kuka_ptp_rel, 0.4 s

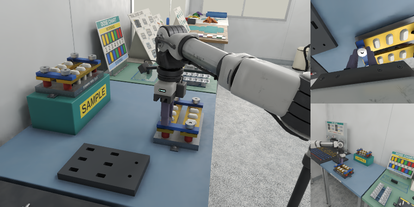R joints -68 98 81 119 79 94 -41, 652 58 80, 0 1 -100, -19 -98 -1, 25. Torso joints 596. Base. Camera 596 683 429, 13 -89 -44, -99 -16 4

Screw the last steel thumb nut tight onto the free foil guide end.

PTP_REL {A1 0.20, A2 -3.03, A3 -1.77, A4 0.17, A5 1.59, A6 2.46, A7 47.34}
GRIP(0.3)
